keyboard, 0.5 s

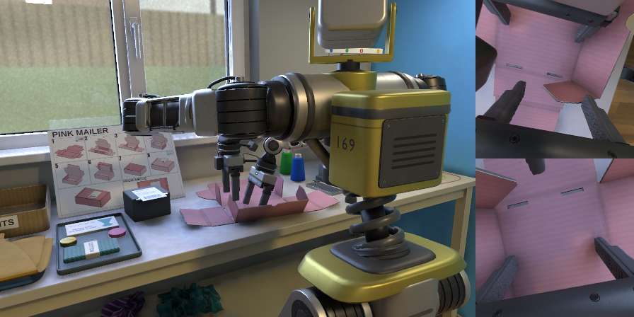R 40 402 1081, -32 94 -11, -33 0 95, 108. L -28 334 1019, 1 100 -2, 33 -2 -94, 80. Base. Camera 420, 0 22 98, 100 2 0

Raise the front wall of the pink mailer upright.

R> a1 r10 w2 L> a10 f12 w29 x1
